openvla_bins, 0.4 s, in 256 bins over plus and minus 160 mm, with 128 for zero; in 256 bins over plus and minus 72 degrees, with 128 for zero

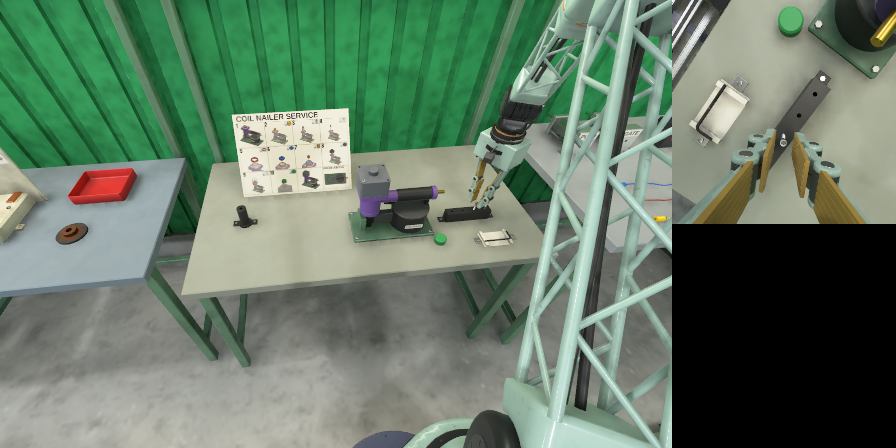R 489 -88 1067, 0 68 73, -58 -60 56, 25. Camera 815, 0 -68 -73

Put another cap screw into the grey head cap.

128 128 128 128 128 128 1
